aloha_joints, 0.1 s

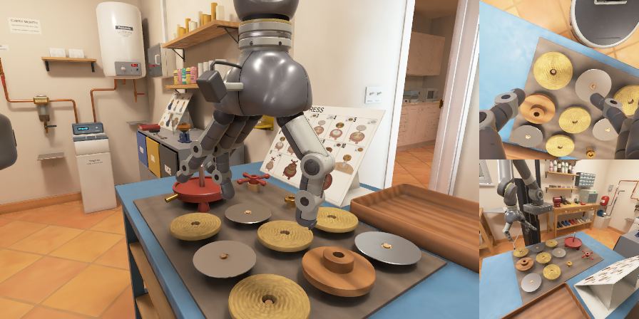R joints 91 30 39 114 -39 53 -137, 314 -412 191, 0 2 -100, 8 100 2, 100, tips 0 -64 176, 30 122 159, 0 59 178, -30 122 159. Torso joints 874. Base. Camera 21 -589 324, 79 57 -24, 58 -81 -1
[1.584, 0.522, 0.673, 1.986, -0.682, 0.927, -2.395, 0.65, 0.000, -0.064, 0.176, 0.030, 0.122, 0.159, 0.000, 0.059, 0.178, -0.030, 0.122, 0.159, 0.874, 0.000, 0.000, 0.000]

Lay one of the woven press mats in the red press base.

[1.551, 0.573, 0.631, 1.984, -0.704, 0.872, -2.330, 0.64, 0.000, -0.063, 0.175, 0.030, 0.125, 0.156, 0.000, 0.058, 0.178, -0.030, 0.125, 0.156, 0.874, 0.000, 0.000, 0.000]
